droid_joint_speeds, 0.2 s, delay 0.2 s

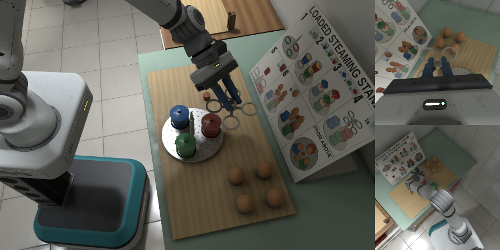R joints -20 26 113 104 -44 123, 635 47 180, 55 -51 -66, -68 -73 0, 21. Torso joints 489. Camera 581 -385 770, -8 52 -85, 100 9 -4

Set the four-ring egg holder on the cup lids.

[-0.01, -0.39, 0.75, -0.92, 0.27, 0.63, 0.90, 0.000]
